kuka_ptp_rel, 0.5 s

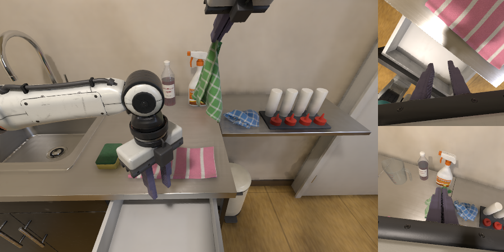R joints 116 21 -86 74 75 -73 -136, 681 -74 1288, 75 15 -64, 20 -98 1, 2. L joints 94 27 -90 105 95 -91 -55, 413 74 992, -1 0 -100, 73 -68 -1, 33. Torso joints 396. Base. Head 0 37. Camera 157 0 1379, 80 0 -60, 0 -100 0

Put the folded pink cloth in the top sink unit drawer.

R: GRIP(3.6)
L: PTP_REL {A1 -1.28, A2 -5.30, A3 0.85, A4 -15.96, A5 -1.38, A6 -0.80, A7 -29.51}
L: GRIP(39.7)
